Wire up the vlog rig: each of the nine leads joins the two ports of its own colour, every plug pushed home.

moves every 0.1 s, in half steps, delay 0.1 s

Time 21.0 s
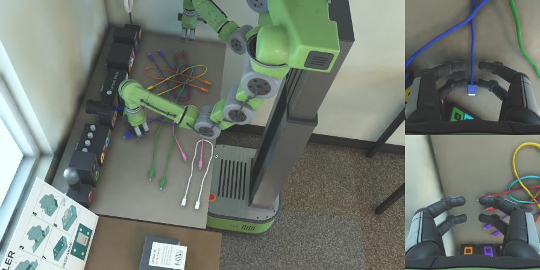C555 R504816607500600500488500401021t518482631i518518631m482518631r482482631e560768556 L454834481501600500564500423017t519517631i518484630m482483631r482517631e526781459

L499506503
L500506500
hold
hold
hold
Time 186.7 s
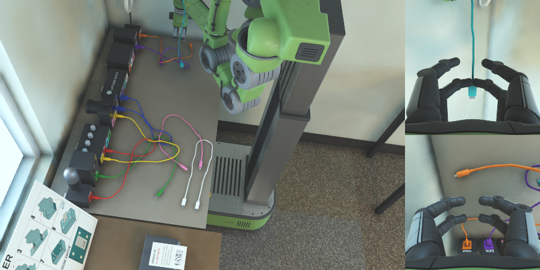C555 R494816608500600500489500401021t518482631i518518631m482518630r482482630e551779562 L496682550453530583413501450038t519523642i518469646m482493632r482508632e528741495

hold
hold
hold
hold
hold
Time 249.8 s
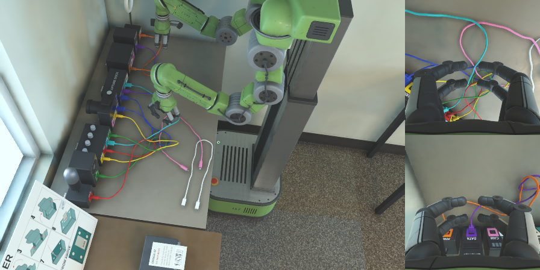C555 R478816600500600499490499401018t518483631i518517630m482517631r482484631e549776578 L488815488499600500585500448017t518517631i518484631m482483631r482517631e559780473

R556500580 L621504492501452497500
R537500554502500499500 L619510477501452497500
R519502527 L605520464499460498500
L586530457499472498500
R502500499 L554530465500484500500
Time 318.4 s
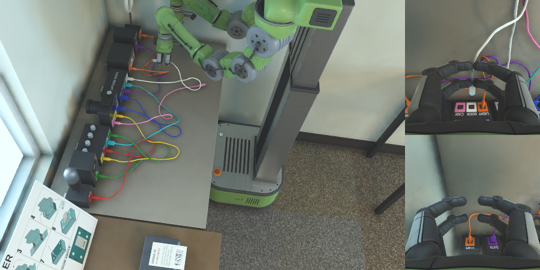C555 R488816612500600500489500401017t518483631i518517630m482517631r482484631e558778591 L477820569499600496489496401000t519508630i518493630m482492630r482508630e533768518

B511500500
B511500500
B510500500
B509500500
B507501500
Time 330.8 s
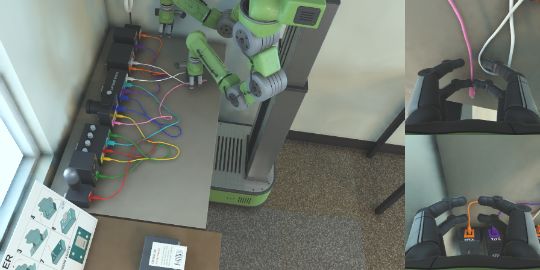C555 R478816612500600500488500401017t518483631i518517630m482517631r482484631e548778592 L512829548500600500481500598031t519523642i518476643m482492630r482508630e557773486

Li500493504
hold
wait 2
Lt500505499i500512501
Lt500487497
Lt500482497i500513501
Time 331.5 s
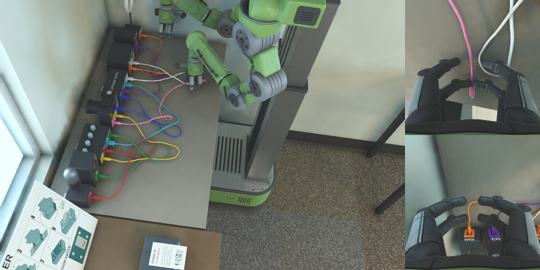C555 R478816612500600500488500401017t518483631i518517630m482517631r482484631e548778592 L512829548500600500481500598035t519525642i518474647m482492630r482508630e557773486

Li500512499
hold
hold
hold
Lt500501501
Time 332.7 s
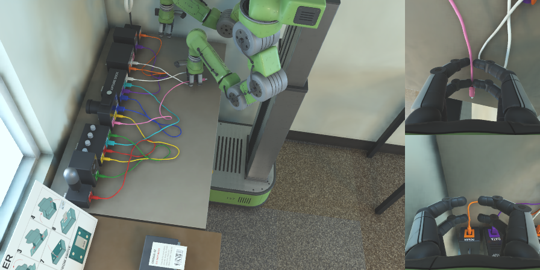C555 R478816612500600500488500401017t518483631i518517630m482517631r482484631e548778592 L511824548500600500478500597003t519508640i518489647m482492630r482508630e556772487

L464472512503438501500
L454486519501420502500
L450494520501412502500
L449498523502410504500
L452500524502410505500
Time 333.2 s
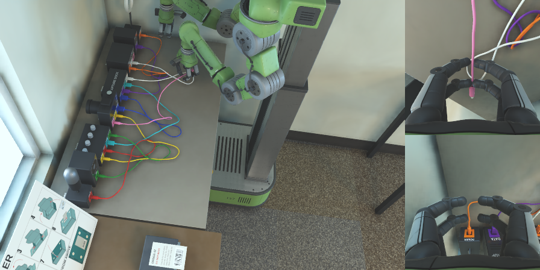C555 R478816612500600500488500401017t518483631i518517630m482517631r482484631e548778592 L500820552499600502425498566003t519508640i518489647m482492630r482508630e550773495

L452500526502410505500
L453498528502410504500
L454498529502408504500
L454498534500408504500
L453498536500408504500
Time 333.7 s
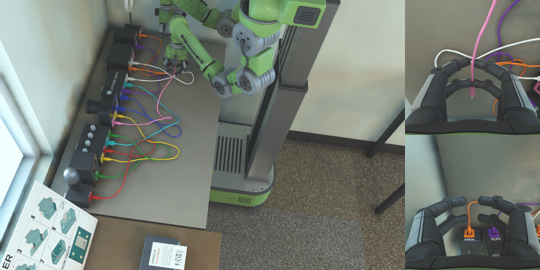C555 R478816612500600500488500401017t518483631i518517630m482517631r482484631e548778592 L488820560495600500400495492003t519508640i518489647m482492630r482508630e540774505

L453498536500408504500
L452498539498410505500
L450498540498410505500
L449498543498408505500
L449500543497410503500
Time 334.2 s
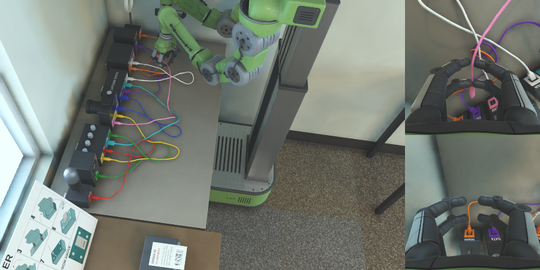C555 R478816612500600500488500401017t518483631i518517630m482517631r482484631e548778592 L475820570494600493437490423003t519508640i518489647m482492630r482508630e528770519

L450504540499420503500
L454512534499434503500
L469526523501458502500
L483536512501480502500
L495534502
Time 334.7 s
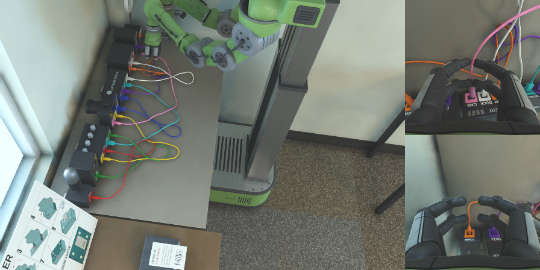C555 R478816613500600500488500401017t518483631i518517630m482517631r482484631e548778592 L464824579499599488488488401003t519508640i518489647m482492630r482508630e517762530

L500522500
L502510499
hold
hold
hold
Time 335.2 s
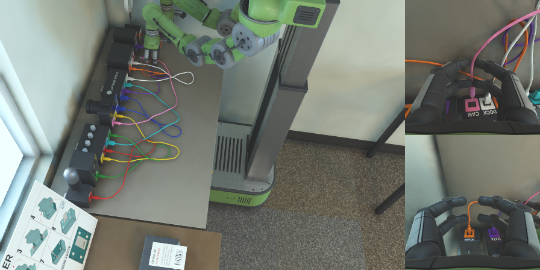C555 R478816613500600500488500401017t518483631i518517630m482517631r482484631e548778592 L463828579498599488489488401003t519508640i518489647m482492630r482508630e517762530

L495498498500500496500
L488496497500502491500
L483494497500502491500
L486494498499502494500
L487494499
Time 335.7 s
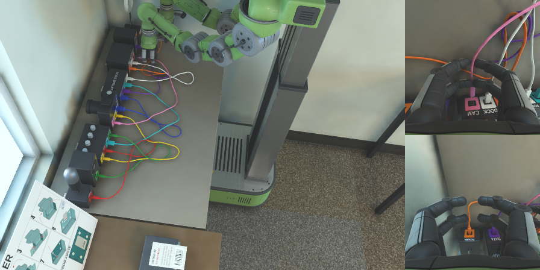C555 R478816613500600500488500401017t518483631i518517630m482517631r482484631e548778592 L460828579504599488487488402003t519508640i518489647m482492630r482508630e512758532

L489496500
L488498499
L487498499
L487496499
L488496499
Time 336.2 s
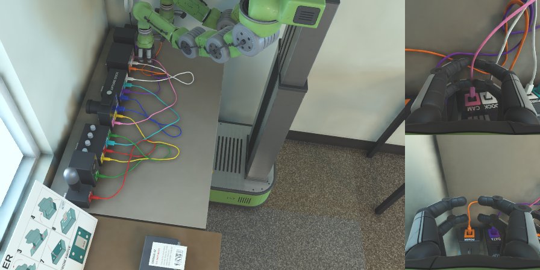C555 R478816613500600500488500401017t518483631i518517630m482517631r482484631e548778592 L457828579504599487487488402003t519508640i518489647m482492630r482508630e509755534

L490498498
L488496499
L487494499
L485494500
L485496500t500500501
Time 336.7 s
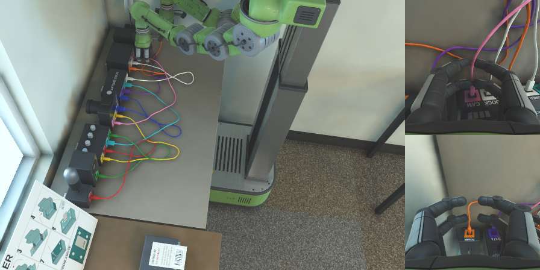C555 R478816613500600500488500401017t518483631i518517630m482517631r482484631e548778592 L455828580504599487487488402003t519508640i518489647m482492630r482508630e507752535

L483494501
hold
hold
hold
L497494499t500507489i500494486m500491500r500508500
L501494497t500513489i500487487m500484500r500516500
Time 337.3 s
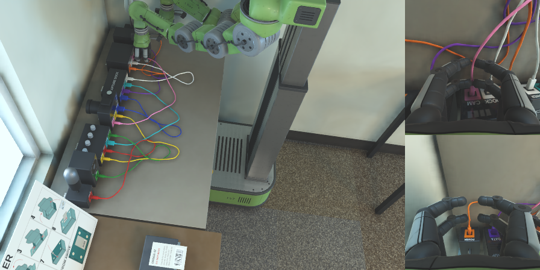C555 R478816613500600500488500401017t518483631i518517630m482517631r482484631e548778592 L454828580505599487487488402003t519508641i518489647m482492630r482508630e505750536

L504494498t500518491i500484486m500476499r500524499
L504494498t500522496i500482495m500479500r500524500
L505494498t500515502i500486500m500487503r500514503
L504490498t500507503i500491502m500495503r500505503
L504484498
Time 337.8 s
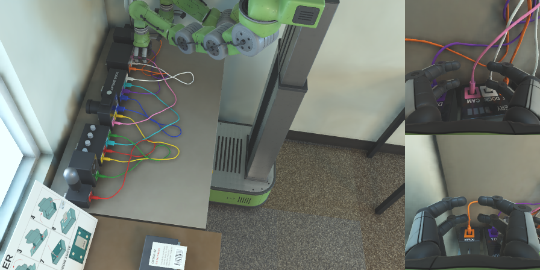C555 R478816613500600500488500401017t518483631i518517630m482517631r482484631e548778592 L453827580504599488487488402050t519534632i518468632m482466632r482535632e507752535

L501478497
L503478497
L503478497502500499500
L507470497505500502500
L511458495508500503500
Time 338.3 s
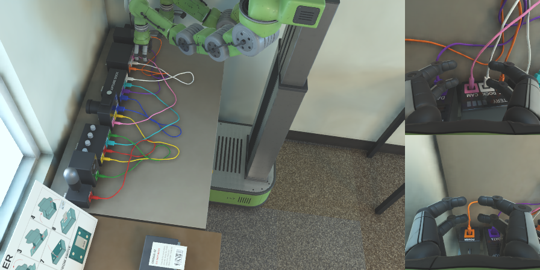C555 R478816613500600500488500401017t518483631i518517630m482517631r482484631e548778592 L454822580504599488487489401052t519534633i518466633m482466633r482534633e507752534

L517446494512500503500
L517434494515500504500
L515444495512500503500
L512462497510498502500
L505482498
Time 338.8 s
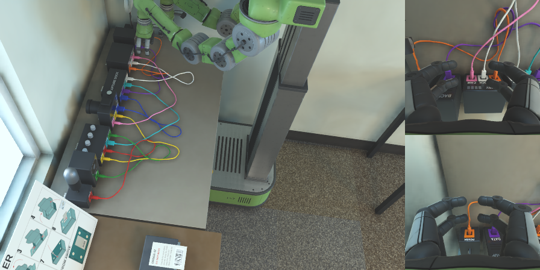C555 R478816612500600500488500401017t518483631i518517630m482517631r482484631e548778592 L457809579500600499487499401052t519534633i518466633m482466633r482534633e513758528

hold
hold
hold
hold
hold
L502500479
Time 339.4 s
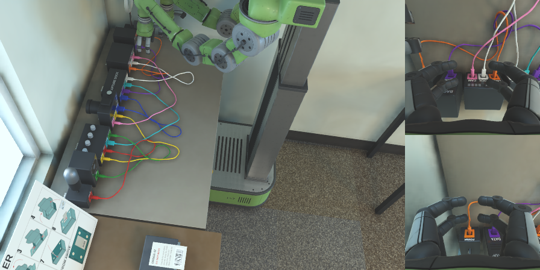C555 R478816613500600500488500401017t518483631i518517630m482517631r482484631e548778592 L457807579500600501488501401052t519534633i518466633m482466633r482534633e513759527

L503500457
L504500421
L506498392
L506500372
L507500368
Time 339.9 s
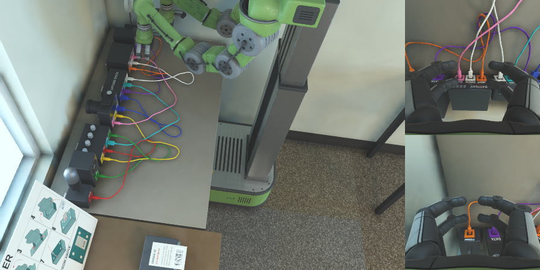C555 R478816613500600500488500401017t518483631i518517630m482517631r482484631e548778592 L458807565500600501488501401052t519534633i518466633m482466633r482534633e517764518

L508500365
L508500365
L506500366
Re498502501 L506500366e534490448
L505500364
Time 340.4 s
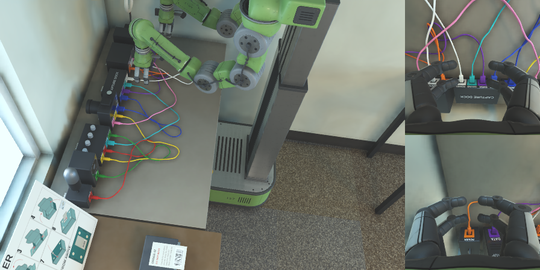C555 R478816612500600500488500401017t518483631i518517630m482517631r482484631e548778592 L459807528500600502488501401052t519534633i518466633m482466633r482534633e528769498

L507502363
L508502365
L508500365
L512500365497498499500
L519500367
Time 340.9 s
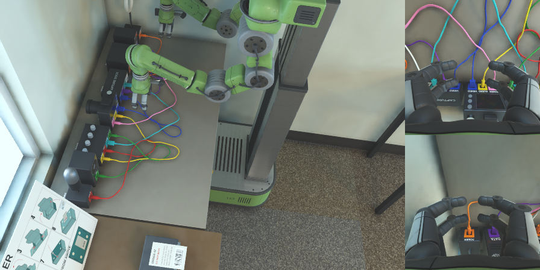C555 R478816612500600500488500401017t518483631i518517630m482517631r482484631e548778592 L460807494500600502488502401052t519534633i518466633m482466633r482534633e534768488

L529500369
L536500370
L544500373
L552500376
L557500378
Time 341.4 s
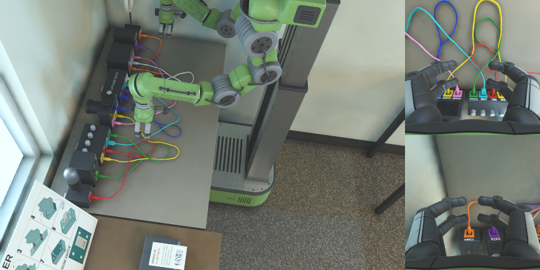C555 R478816612500600500488500401017t518483631i518517630m482517631r482484631e548778592 L469807461500600502489502401052t519534633i518466633m482466633r482534633e540766482

L561502383
L565508394
L563516411
L547530438
L528538465
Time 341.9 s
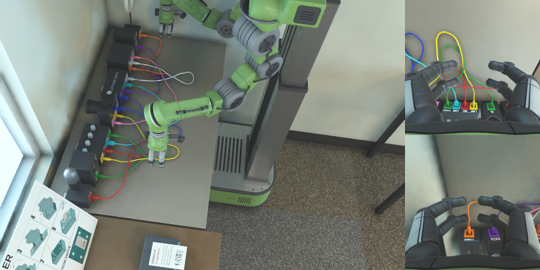C555 R478816612500600500488500401017t518483631i518517630m482517631r482484631e548778592 L482809437500600501489501401052t519534633i518466633m482466633r482534633e543766479

L514536487
L505524496
hold
L501502502
hold
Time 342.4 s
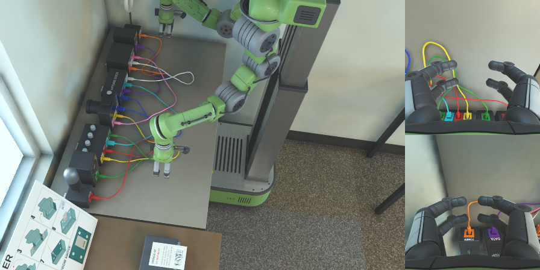C555 R478816612500600500488500401017t518483631i518517630m482517631r482484631e548778592 L486816432500600501489501401052t519534633i518466633m482466633r482534633e544769479

L503500501
hold
hold
hold
hold
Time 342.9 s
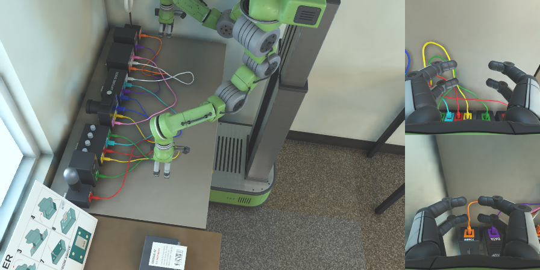C555 R478816612500600500488500401017t518483631i518517630m482517631r482484631e548778592 L486817432500600500489501401052t519534633i518466633m482466633r482534633e544769479

hold
hold
hold
hold
hold
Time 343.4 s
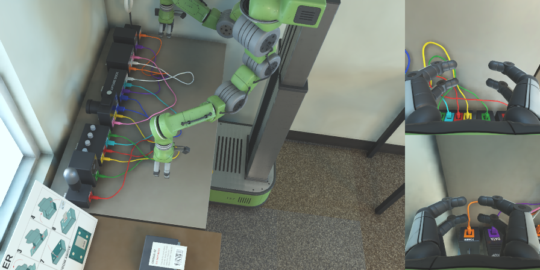C555 R478816612500600500488500401017t518483631i518517630m482517631r482484631e548778592 L486817432500600500489501401052t519534633i518466633m482466633r482534633e544769479

done
